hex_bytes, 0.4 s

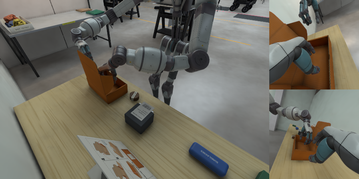R -338 488 883, 37 82 -44, 25 -54 -80, 56, tips 21 20 153, 30 96 154, 6 97 155. L -191 560 723, -1 100 3, 94 2 -35, 64, tips 21 -16 153, 30 -100 154, 5 -101 154. Base. Camera 643, -1 67 74, 100 2 0

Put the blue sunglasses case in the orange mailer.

800800800800800800862800800800800800800800800800802C4C6287B777A5F35DB7FE8218008007D08008007DC7FF800800800
